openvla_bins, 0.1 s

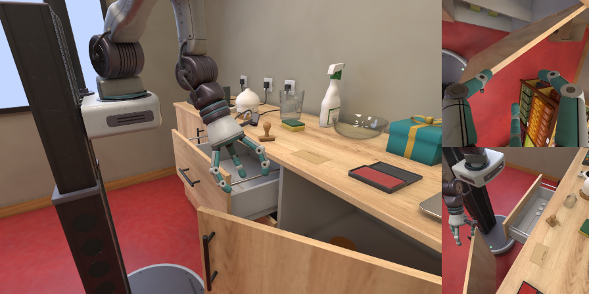R 48 60 472, 42 91 4, 1 4 -100, 75, tips 0 -45 123, 38 22 123, -38 22 123. Camera 570, -4 -93 -36

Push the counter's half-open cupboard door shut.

122 145 121 127 131 132 161 128 128 128 128 128 128 128 128 128
